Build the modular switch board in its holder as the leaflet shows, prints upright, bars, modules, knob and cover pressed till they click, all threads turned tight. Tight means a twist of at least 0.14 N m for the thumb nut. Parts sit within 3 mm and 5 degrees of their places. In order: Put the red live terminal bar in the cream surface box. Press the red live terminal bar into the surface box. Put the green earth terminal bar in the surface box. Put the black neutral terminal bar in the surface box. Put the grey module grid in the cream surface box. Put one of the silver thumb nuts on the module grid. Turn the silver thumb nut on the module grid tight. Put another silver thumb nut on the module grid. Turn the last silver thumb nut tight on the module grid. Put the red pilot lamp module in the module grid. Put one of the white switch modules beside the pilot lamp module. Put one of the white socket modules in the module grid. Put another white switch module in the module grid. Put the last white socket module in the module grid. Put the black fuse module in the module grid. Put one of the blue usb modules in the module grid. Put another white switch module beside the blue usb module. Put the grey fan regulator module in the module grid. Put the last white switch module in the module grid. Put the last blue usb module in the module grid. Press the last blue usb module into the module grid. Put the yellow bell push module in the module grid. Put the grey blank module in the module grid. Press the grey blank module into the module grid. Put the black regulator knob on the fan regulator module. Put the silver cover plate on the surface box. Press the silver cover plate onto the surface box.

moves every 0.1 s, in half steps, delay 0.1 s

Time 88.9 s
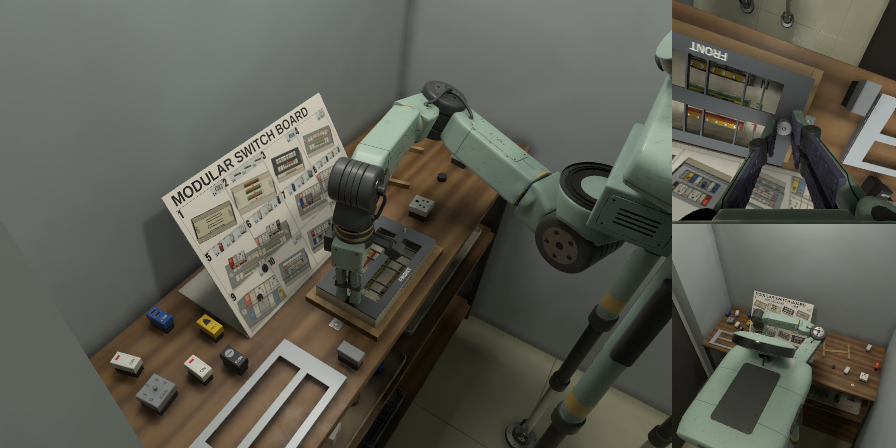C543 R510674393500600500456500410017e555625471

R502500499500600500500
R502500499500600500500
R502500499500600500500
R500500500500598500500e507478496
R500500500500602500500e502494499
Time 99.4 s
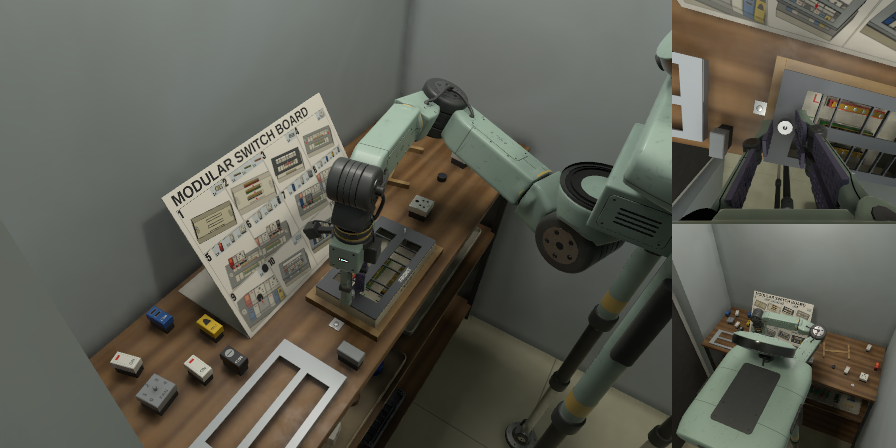C543 R510674393500600499534500594024e554626471

R500500497500538500500
R499500498500530500500
R499500498500512500500
hold
hold
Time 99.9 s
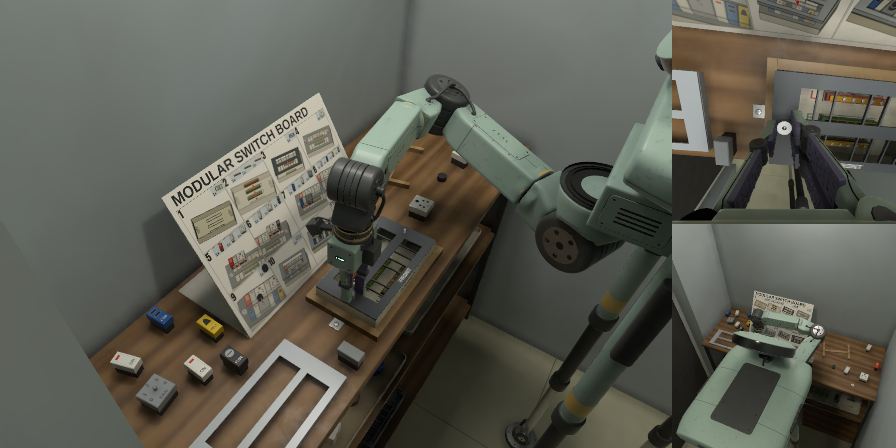C543 R510674393500600500549500587017e555623470

R499500498500526500500
R499500498500550500500e504486499
R498500501500546500500
R498500501498532501500
hold
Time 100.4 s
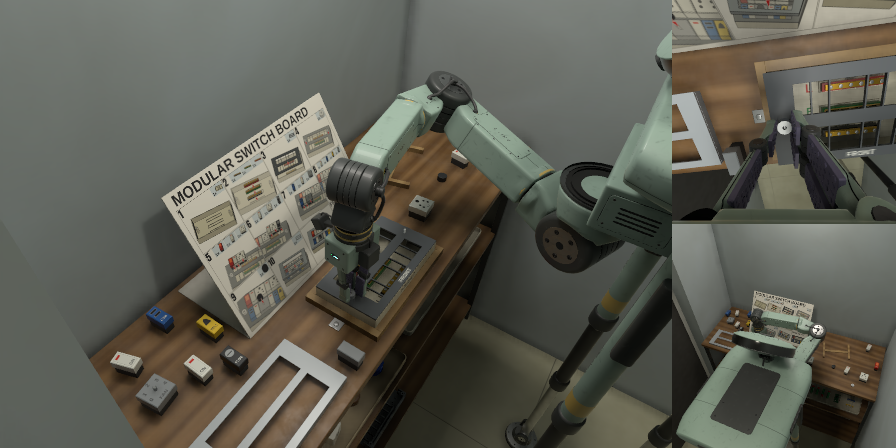C543 R510674393501600500569500572017e555621470

R499500498500506500500
hold
hold
R500500500500516500500
R500500500500528500500
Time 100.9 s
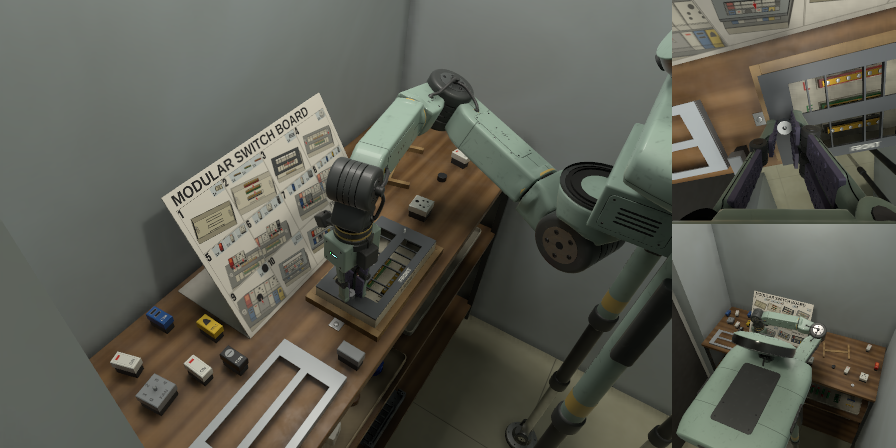C543 R510674393500600500575500566016e556620470

R499500498500530500500
R499500498500524500500
R499500498500516500500
hold
hold
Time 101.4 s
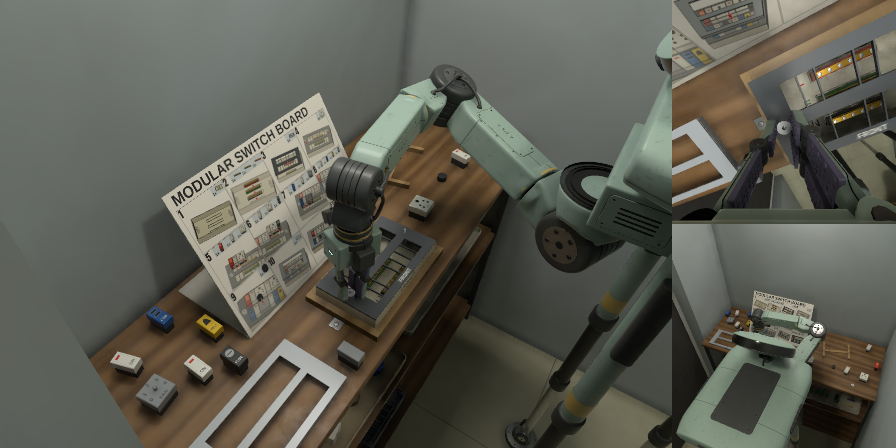C543 R510674393501600500587500550017e557618470

R497500500500532500500e503494500
R497500500500562500500
R499500498501556502500
R499500498500534503500
R499500498498518501500
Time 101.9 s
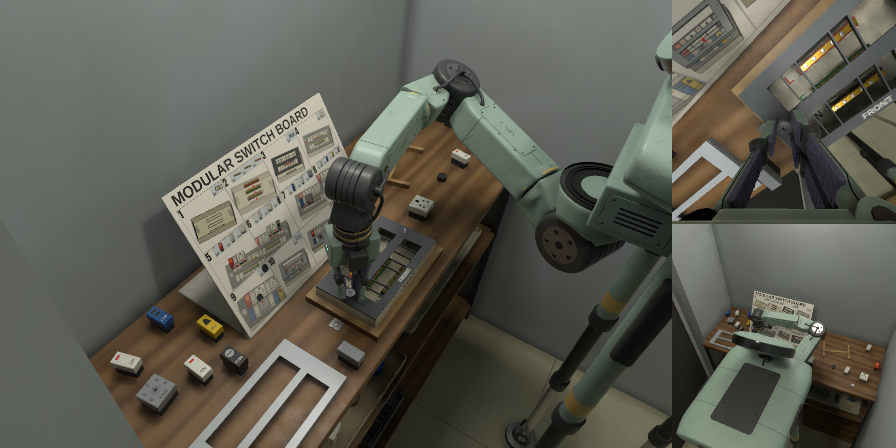C543 R510674393500600500598500521017e558615469

hold
hold
R500500500500514500500
R498500501500528500500
R498500501500530500500
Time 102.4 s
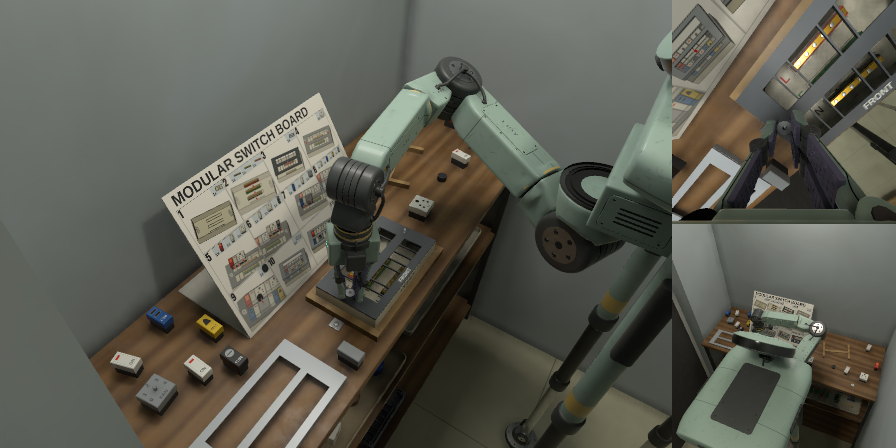C543 R510674393500600500600500510016e558614469

R500500500500524500500
R500500500500514500500
hold
hold
R500500500500498500515
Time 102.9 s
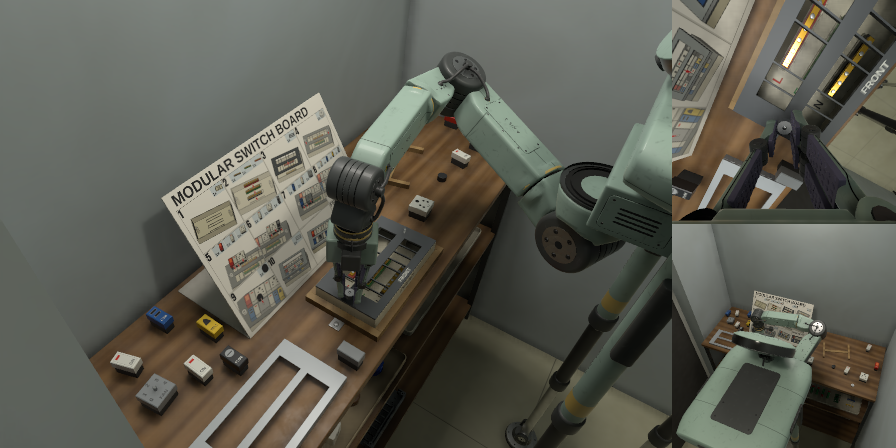C543 R510674393500600500600500493016e559611469

R500500500500490500500e494510500
R499500498500462500500e490522503
R499500498500432500500
R500500500500418500500
R502500499500416500500
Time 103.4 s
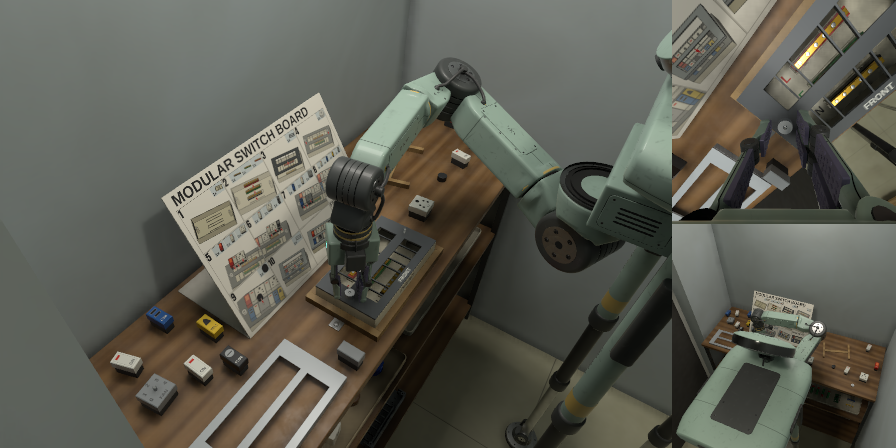C543 R509674393500600500598500521031e558615470

R502500499500416500500
R502500499500414500500e487536503
R502500499500416500500
R500500500501422502469
R500500500501448502500
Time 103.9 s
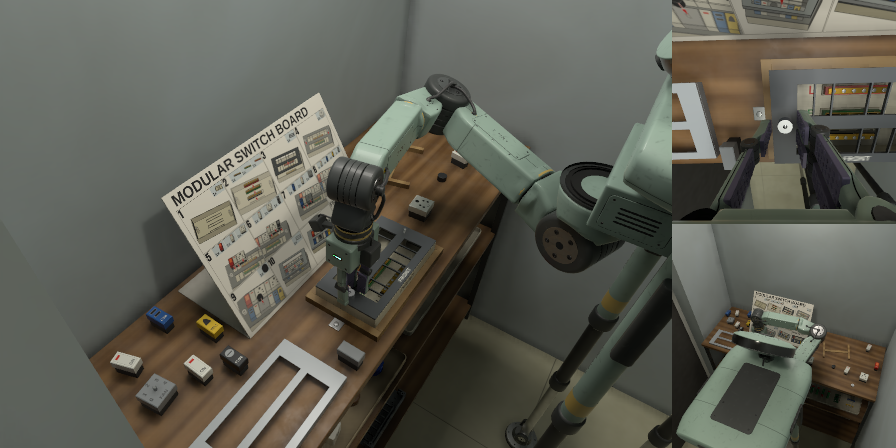C543 R510674393500600499553501585031e555624471

R500500500500480500500
R500500500500508500500
R499500498500526500500
R499500498500530500500
R499500498500526500500
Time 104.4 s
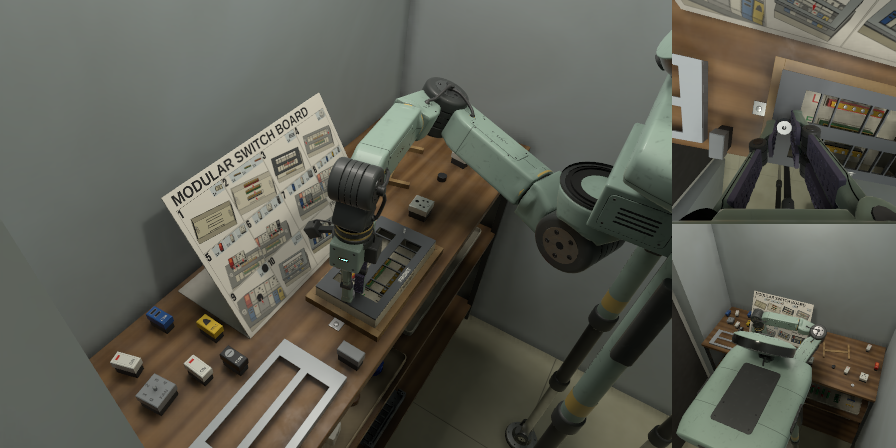C543 R510674393500600500542500591017e554624471

R500500497500516500500
hold
hold
hold
R499500498499518498500
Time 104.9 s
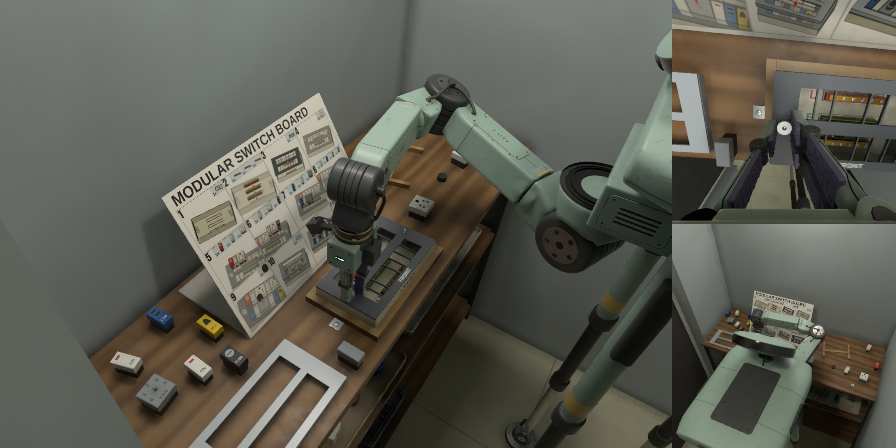C543 R510674393500600500550500586016e555623470

R499500498499532498500
R499500498500526500500e501498502
hold
hold
R499500498498524501500
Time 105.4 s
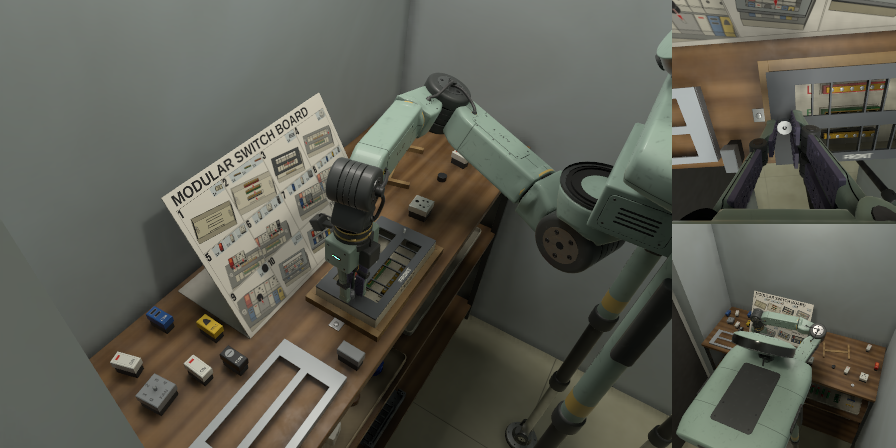C543 R510674393500600500563500578016e555623470

R499500498498542501500
R500500500500530500500
R499500498500512500500
R499500498500504500500
hold
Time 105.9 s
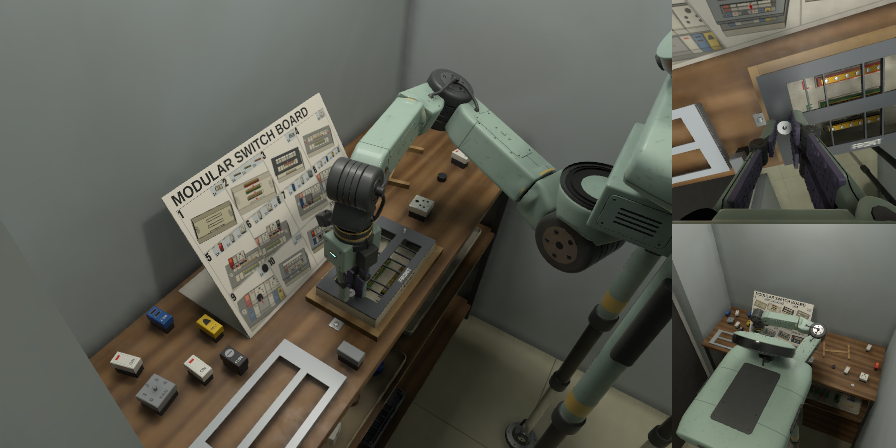C543 R510674393500600500577500564016e556620470

R499500498500504500500
R500500500500518500500
R498500501500530500500
R499500498500524500500
R499500498
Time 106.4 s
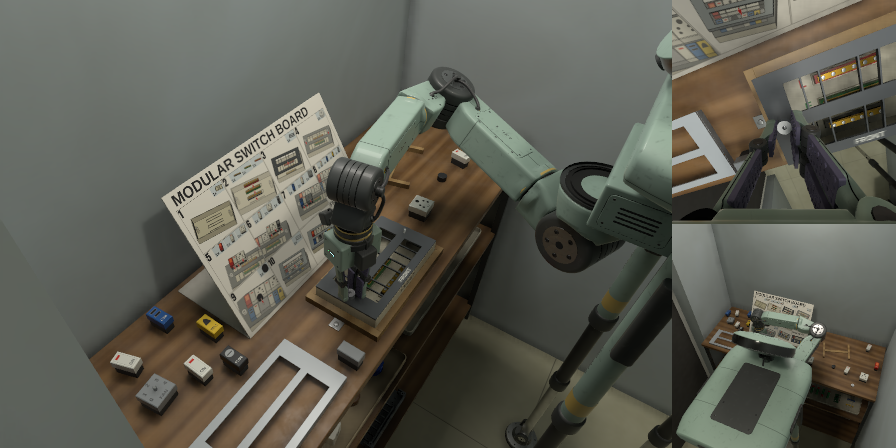C543 R510674393500600500583500555017e556619470

hold
hold
R497500500498520501500
R497500500498536501500
R499500498500528500500
